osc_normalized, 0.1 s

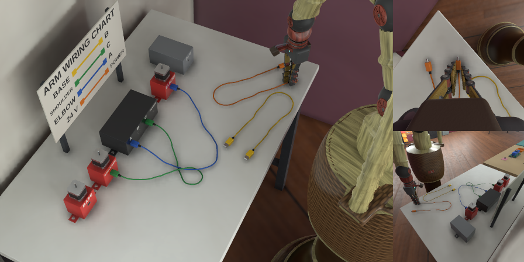R 511 -188 844, 0 0 -100, -94 33 0, 12. Base. Camera -297 932 2338, 46 -39 -80, -66 -75 -1

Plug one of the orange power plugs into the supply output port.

[0.017, 0.016, 0.098, -0.004, -0.004, 0.062, 1.00, 0.000, 0.000, 0.000]
